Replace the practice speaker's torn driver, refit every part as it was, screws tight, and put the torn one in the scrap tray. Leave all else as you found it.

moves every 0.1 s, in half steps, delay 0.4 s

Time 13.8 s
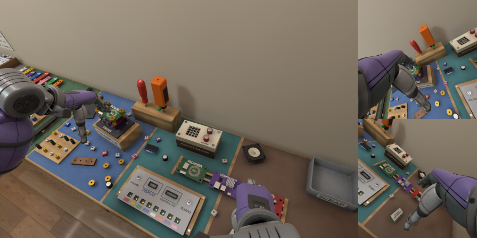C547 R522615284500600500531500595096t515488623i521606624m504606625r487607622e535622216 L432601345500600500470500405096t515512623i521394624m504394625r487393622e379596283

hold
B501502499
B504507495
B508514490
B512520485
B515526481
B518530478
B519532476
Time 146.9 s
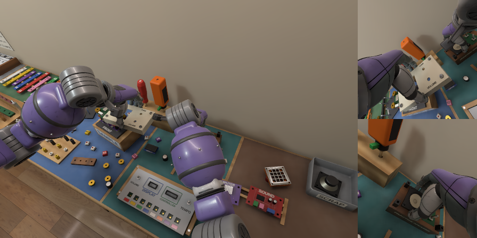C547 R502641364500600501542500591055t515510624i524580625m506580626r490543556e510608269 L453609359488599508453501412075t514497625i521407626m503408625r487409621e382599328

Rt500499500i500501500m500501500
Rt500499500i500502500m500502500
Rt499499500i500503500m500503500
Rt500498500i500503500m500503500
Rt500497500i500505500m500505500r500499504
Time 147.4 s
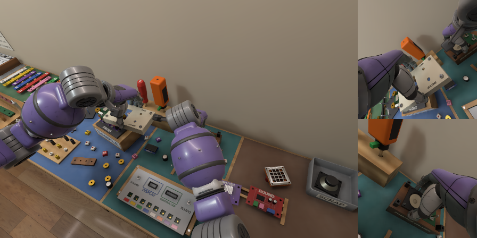C547 R502641364500600501542500591057t515508625i524581625m506580626r490543556e510608269 L453609359488599508453501412075t514497625i521407626m503408625r487409621e382599328

Rt500499500i500503500m500503500r500499505
R500486500t500498500i500504500m500504500r500499505e508494503
R500468500t500499500r500499505
R507456495r500499505
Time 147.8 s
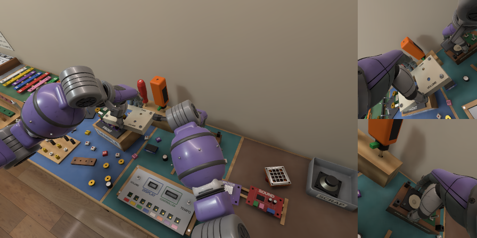C547 R502641364500600501542500591062t515507625i524584625m506584626r490543556e510608270 L453609359488599508453501412075t514497625i521407626m503408625r487409621e382599328

R517454490500496500500r500499504
R534458480500492500500
R551462469500490500500
R567478457500488500500
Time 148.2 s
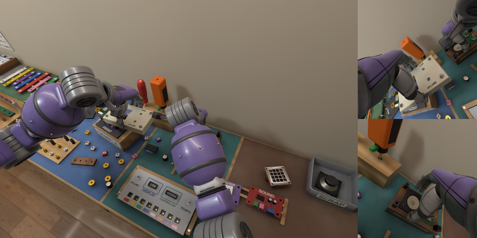C547 R502636364500600501542500591068t515505625i524588625m506588626r490541563e512606271 L453609359488599508453501412075t514497625i521407626m503408625r487409621e382600328

R579500452500486500500
R588512446498482500500
R590514444498482500500e560492432
R594516444500482500500
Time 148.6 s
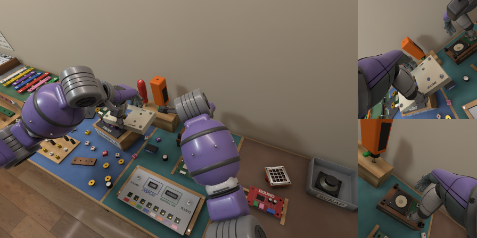C547 R510627359500600501536499593069t515505625i524588625m506588626r490540566e521605265 L453609359489599508453501412075t514497625i521407626m503408625r487409621e382600328

R594516444500482500500
R592514444500482500500
R592514444500482500500
R592516444500482500500
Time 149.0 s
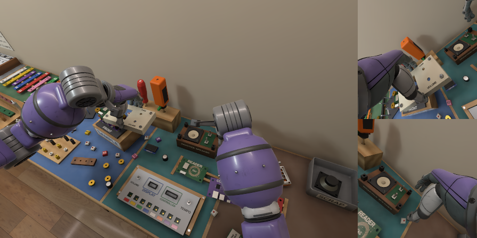C547 R530630347500600500524500597069t515505625i524588625m506588626r490540566e533604250 L453609359489599508453501412075t514497625i521407626m503408625r487409621e382600328

R590516444498482500500
R580514451500484500500
R571512457500488500500
R549516470500492500500
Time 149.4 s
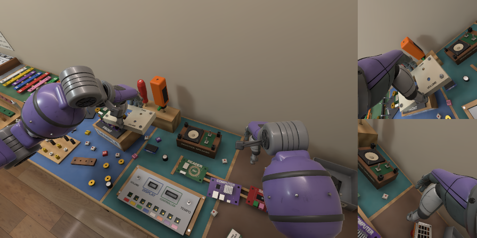C547 R550633335500600501510499600069t515505625i524588625m506588626r490540566e542600237 L453609359489599508453501412075t514497625i521407626m503408625r487409621e382600328

R528522482500494498500
R511518493
R504506498
hold
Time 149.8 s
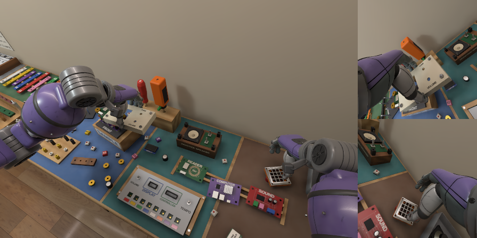C547 R567636325500600500499500600069t515505625i524588625m506588626r490540566e545596231 L453609359489599508453501412075t514497625i521407626m503408625r487409621e382600328

hold
R488510502
R478520501498500502500
R476526501
R482528500
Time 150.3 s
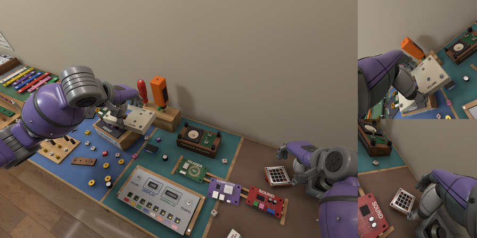C547 R569639323501600500497500600069t515505625i524588625m506588626r490540566e545596231 L453609359488599508453501412075t514497625i521407626m503408625r487409621e382600328

R490526499
R496524501
R500526500
R500524500
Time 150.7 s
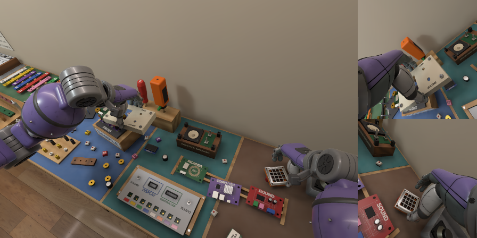C547 R565643323500600500497500600069t515505625i524588625m506588626r490540566e544599230 L453609359488599508453501412075t514497625i521407626m503408625r487409621e382600328

R500514500
R500504500
hold
hold
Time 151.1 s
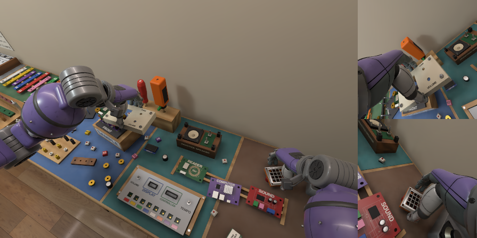C547 R564648323500600499497501600069t515505625i524588625m506588626r490540566e542600230 L453609359488599508453501412075t514497625i521407626m503408625r487409621e382600328

Rt500502500i500497500m500497500
Rt500504500i500494500m500495500
Rt500504500
Rt500504500i500495500m500495500
Rt500504500i500495500m500495500
Rt500504500i500495500m500495500
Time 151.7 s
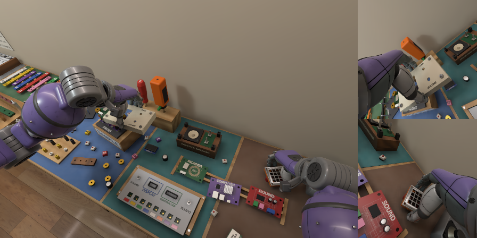C547 R564650323500600500497500600067t515505625i524587625m506587626r490540566e542601230 L453609359488599508453501412075t514497625i521407626m503408625r487409621e382600328

Rt500501500i500499500m500499499
Rt500507500i499498500m500498499r500500499
Rt501513499i499496500m500495499r500500497
Rt501516499i499494500m500493499
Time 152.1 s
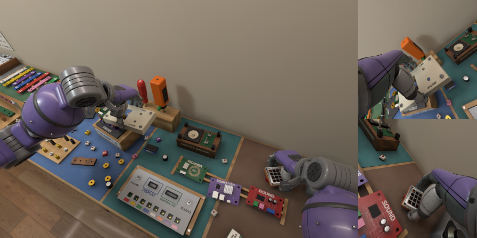C547 R564650323500600500497500600058t515509625i524581625m506581626r490540566e542601230 L453609359488599508453501412075t514497625i521407626m503408625r487409621e382600328

Rt501514499i500493500r500500497
Rt501515498i500491499m500491498r500500497
hold
Rr500500497
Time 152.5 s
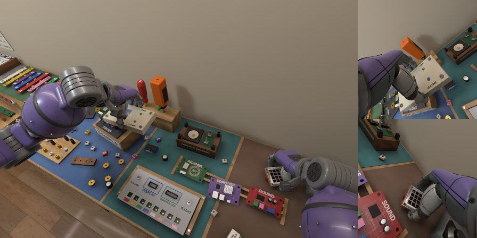C547 R564650323500600500497500600056t515510624i524581625m506581625r490540564e542601230 L453609359488599508453501412075t514497625i521407626m503408625r487409621e382600328

hold
Rr500501497
R500492500
R500482500
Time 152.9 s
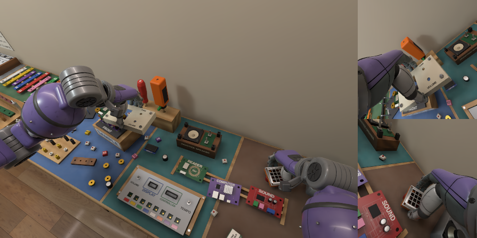C547 R564650323500600500497500600055t515510624i524580625m506580625r490540561e542601230 L453609359488599508453501412075t514497625i521407626m503408625r487409621e382600328

R500468500m500493499r500501498
R496460502500498500500
R483460512500490500500
R469462522500484500500
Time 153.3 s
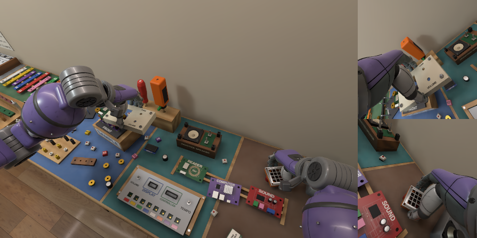C547 R564648323500600500497500600055t515510624i524580625m506580625r490541557e543600230 L453609359488599508453501412075t514497625i521407626m503408625r487409621e382600328

R452466532500476500500
R439468542500470500500
R431468547500466500500
R429466547500464500500
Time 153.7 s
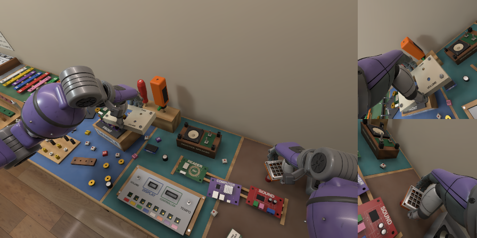C547 R561639326500600500491500600055t515510624i524580625m507580625r490542556e544598232 L453609359488599508453501412075t514497625i521407626m503408625r487409621e382600328

R431470547500464502500
R431474547500466502500
R431476547500466500500
R429480547500466500500
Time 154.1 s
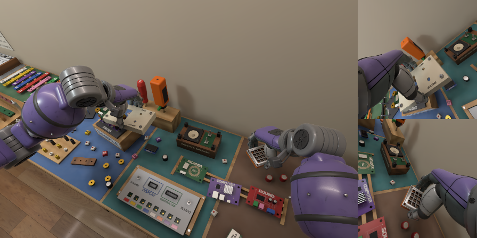C547 R546632335500600500466500594055t515510624i524580625m507580625r490542556e543597243 L453609359488599508453501412075t514497625i521407626m503408625r487409621e382600328

R429486547500466500500
R431490545500466500500
R431494545502466500500
R431498547502466500500
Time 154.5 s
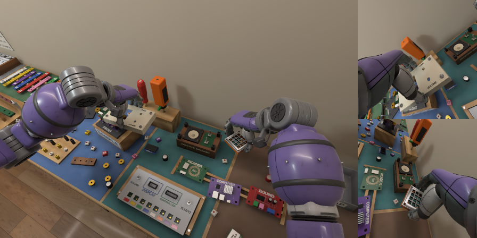C547 R531627346500600500443500582055t515510624i524580625m507580625r490542556e538594257 L453609359488599508453501412075t514497625i521407626m503408625r487409621e382600328

R431500547500466500500
R435500545500468500500
R444502537500472500500
R457506528500478500500
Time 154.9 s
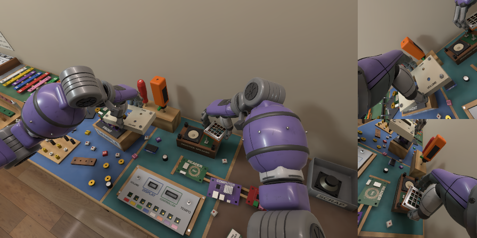C547 R516626356500600500423500564055t515510624i524580625m507580625r490542556e530590271 L453609359488599508453501412075t514497625i521407626m503408625r487409621e382600328

R472516518502486500500
R487526510502494500500
R496522502
hold
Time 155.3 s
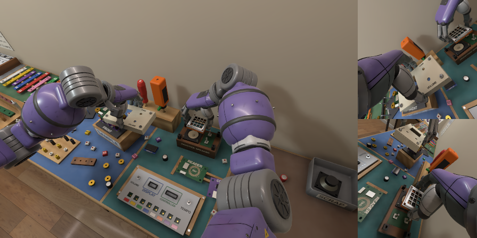C547 R503627364500600500411500546055t515510624i524580625m507580625r490542556e520584283 L453609359488599508453501412075t514497625i521407626m503408625r487409621e382600328

hold
hold
R499510496
R497522490498502500500
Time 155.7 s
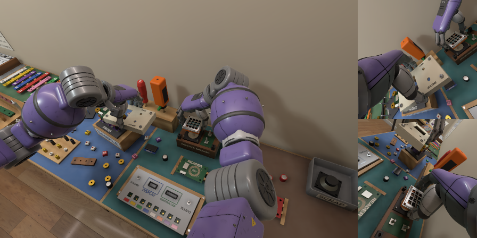C547 R502630365500600500410500544055t515510624i524580625m507580625r490542556e518584285 L453609359488599508453501412075t514497625i521407626m503408625r487409621e382600328

R497530492
R500528498
R500518500
hold
hold
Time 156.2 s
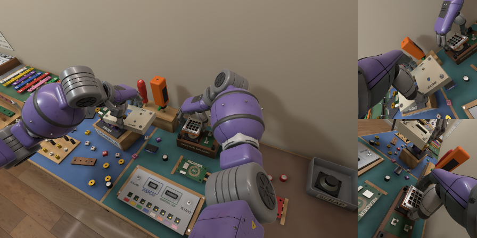C547 R501633364500600499411500545055t515510624i524580625m507580625r490542556e517586284 L453609359488599508453501412075t514497625i521407626m503408625r487409621e382600328

R498502500502500500500
R498504500
R498506500
R500506500
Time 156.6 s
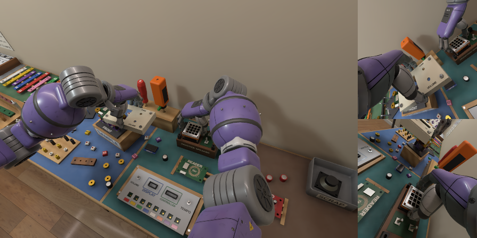C547 R501637364500600499411500545055t515510624i524580625m507580625r490542556e517587284 L453609359488599508453501412075t514497625i521407626m503408625r487409621e382600328

R500508498
R500508500
R500510500
R500510500
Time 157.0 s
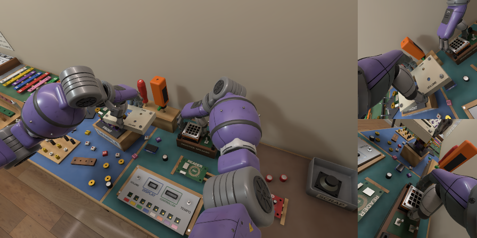C547 R501638364500600500411500545055t515510624i524580625m507580625r490542556e517587283 L453609359488599508453501412075t514497625i521407626m503408625r487409621e382600328

hold
hold
hold
Rt501508500i499496500m499496500
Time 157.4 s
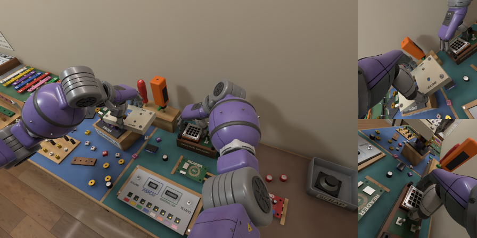C547 R501640364500600500411500545055t515510624i524580625m507580625r490542556e516588284 L453609359488599508453501412075t514497625i521407626m503408625r487409621e382600328

Rt500501500i500499500m500499500
Rt500499500i500501500m500501500
Rt500499500i500502500m500502500
Rt500498500i500502500m500503500
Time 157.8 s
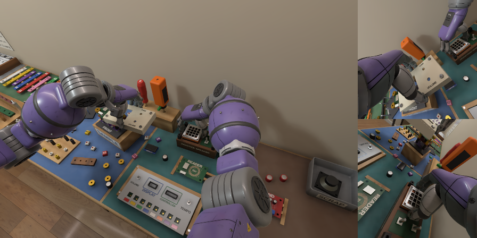C547 R501640364500600500411500545055t515510624i524580625m507580625r490542556e516588284 L453609359488599508453501412075t514497625i521407626m503408625r487409621e382600328

Rt500498500i500503500m500503500
Rt500495500i500506500m500506500r500499504
Rt500498500r500499505
Rr500499505
Rr500499506
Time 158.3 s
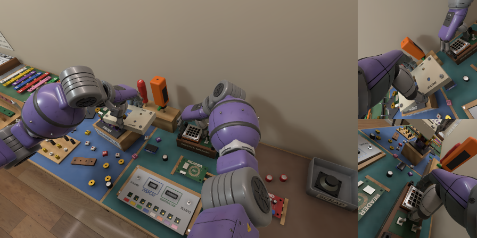C547 R501640364500600500411500545061t515507624i524582626m506583626r490542556e516588284 L453609359488599508453501412075t514497625i521407626m503408625r487409621e382600328

Rr500499505
hold
Rr500500502
hold
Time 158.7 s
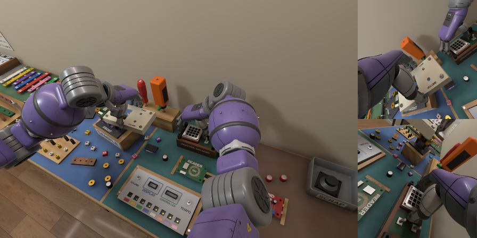C547 R501640364500600500411500545069t515505624i524588626m506588626r490541561e516588284 L453609359488599508453501412075t514497625i521407626m503408625r487409621e382600328

hold
R498484500
R500468500
R504460498502502500500
R509464495502506500500 L500500498
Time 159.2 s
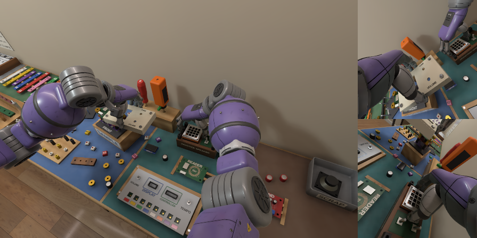C547 R501640364500600500411500545068t515505624i524588626m506588626r490540566e516588284 L453609359488599508453501412075t514497625i521407626m503408625r487409621e382600328

R527474489506514499500 L505504489
R542484481512522500500e547526446 L509508479
R553486473514528500500 L516514470
R557484473516530498500 L524518467
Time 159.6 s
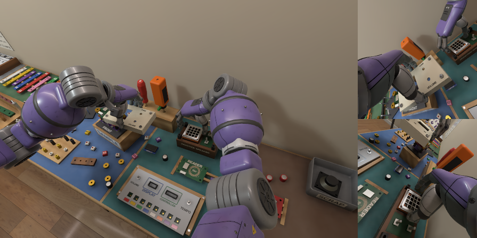C547 R502632363500600501412500547068t515505624i524588626m506588626r490540566e519588282 L453609359489599508453501412075t514497625i521407626m503408625r487409621e382600328

R557488473516530498500 L532522468
R557490473516530498500 L543524474
R557494475516530498500 L555526487
R555496475516530498500 L564526498
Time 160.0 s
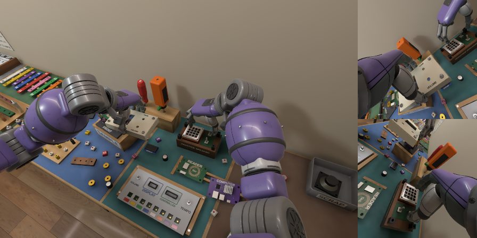C547 R513629359502599511422495563068t515505624i524588626m506588626r490540566e529594269 L456612353488599508453501412075t514497625i521407626m503408625r487409621e385602327

R557498475516532498500 L577530506
R555500475516530498500 L584534513
R551502475514528498500 L583530522502502500500
R542502481512524498500 L578526528
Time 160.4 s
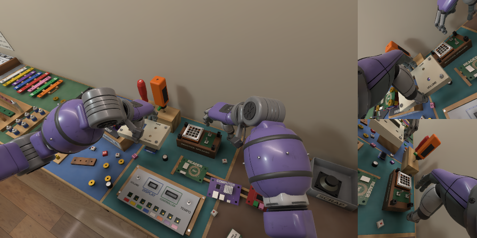C547 R525627353508597522439487578068t515505624i524588626m506588626r490540566e535599254 L468618350488599508453501412075t514497625i521407626m503408625r487409621e395605325

R525500489508514499500 L567518536
L553514540e541480507
L544508543e534478510
L535504540
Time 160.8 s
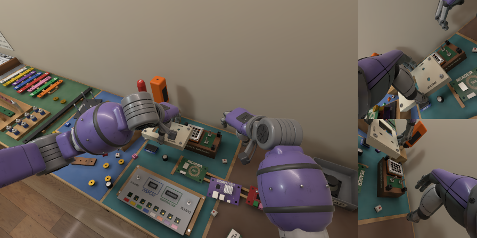C547 R536627349514594530456479587068t515505624i524588626m506588626r490540566e538602243 L486624355488599508453501412075t514497625i521407626m503408625r487409621e410604324

L524502533
L517500526
L510498515
L503500506
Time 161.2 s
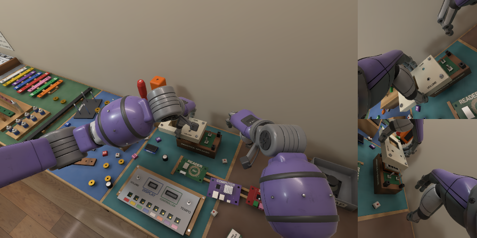C547 R538627348515594531458478588068t515505624i524588626m506588626r490540566e538603242 L496627363488599508453501412075t514497625i521407626m503408625r487409621e418600326

hold
hold
L509500493
L520500485
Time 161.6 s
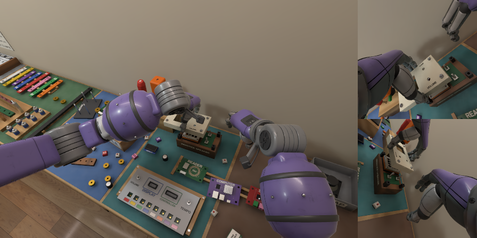C547 R537627348515594531458478588068t515505624i524588626m506588626r490540566e538603242 L498627367488599508452502412075t514497625i521407626m503408625r487409621e420598326

L529502478
L533504474
L529504478
L524506483
